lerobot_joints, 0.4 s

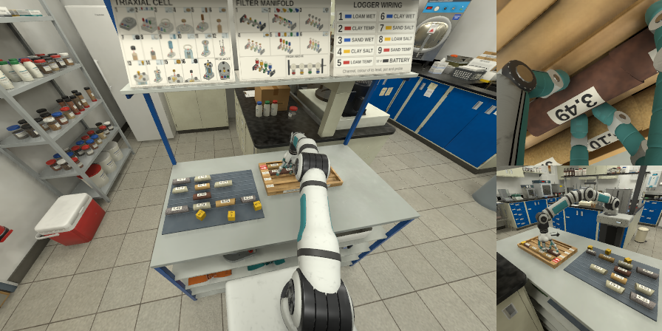R joints 20 67 47 0 64 -19, 755 -246 897, 4 -1 -100, 100 -1 4, 33, tips 0 -29 147, 89 -29 145, 12 19 146, -13 18 146, -90 -29 145. Torso joints 711. Base. Camera 26 169 1664, 72 -14 -68, -18 -98 0
{"j1.pos": 19.6, "j2.pos": 67.1, "j3.pos": 46.9, "j4.pos": 0.5, "j5.pos": 63.8, "j6.pos": -19.3, "grip.pos": 21, "thumb_x.pos": 0.0, "thumb_y.pos": -28.6, "thumb_z.pos": 146.6, "index_x.pos": 88.8, "index_y.pos": -29.2, "index_z.pos": 144.7, "middle_x.pos": 11.5, "middle_y.pos": 18.8, "middle_z.pos": 145.7, "ring_x.pos": -13.2, "ring_y.pos": 18.2, "ring_z.pos": 145.9, "little_x.pos": -89.5, "little_y.pos": -29.4, "little_z.pos": 145.1, "t1.pos": 711.2, "forward.pos": 0.0, "left.pos": 0.0, "turn_left.pos": 0.0}

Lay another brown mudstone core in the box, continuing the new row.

{"j1.pos": 19.6, "j2.pos": 66.5, "j3.pos": 47.4, "j4.pos": 0.6, "j5.pos": 64.0, "j6.pos": -19.2, "grip.pos": 23, "thumb_x.pos": 0.0, "thumb_y.pos": -30.6, "thumb_z.pos": 146.7, "index_x.pos": 90.8, "index_y.pos": -30.1, "index_z.pos": 143.7, "middle_x.pos": 14.1, "middle_y.pos": 20.5, "middle_z.pos": 146.0, "ring_x.pos": -14.4, "ring_y.pos": 20.1, "ring_z.pos": 146.2, "little_x.pos": -91.5, "little_y.pos": -29.4, "little_z.pos": 144.1, "t1.pos": 711.2, "forward.pos": -0.1, "left.pos": 0.0, "turn_left.pos": 0.0}
